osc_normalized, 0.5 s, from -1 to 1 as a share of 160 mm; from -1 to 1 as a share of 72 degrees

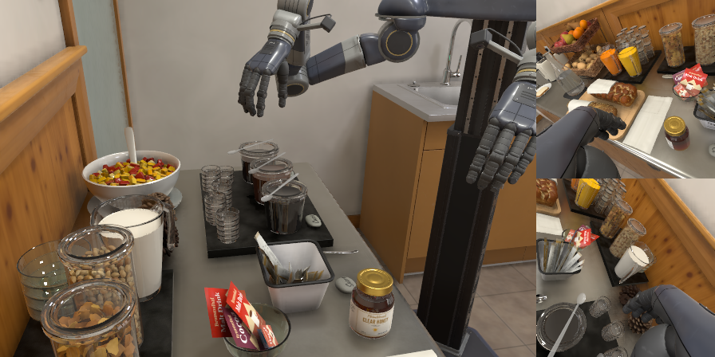R 480 -339 288, -1 0 -100, 100 -3 -1, 76, tips 15 4 126, 21 93 127, 4 97 125, -12 97 122, -28 97 106. L 557 114 276, 7 -23 -97, -99 -9 -5, 96, tips 15 9 124, 21 -103 125, 4 -103 125, -13 -104 122, -28 -102 103. Camera 1286 214 546, -75 -52 -41, -57 82 0

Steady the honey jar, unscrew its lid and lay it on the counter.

[0.357, 0.590, -0.273, 0.002, 0.004, -0.062, -0.67, 0.000, -0.003, 0.003, 0.000, -0.004, 0.002, 0.000, -0.008, 0.000, 0.000, -0.007, -0.001, 0.007, -0.021, 0.008, 0.155, -0.049, -0.294, -0.250, -0.071, 0.097, -1.00, 0.000, 0.000, 0.000, 0.000, 0.000, 0.000, 0.000, 0.000, 0.000, 0.000, 0.000, 0.000, 0.000, 0.000, 0.000]
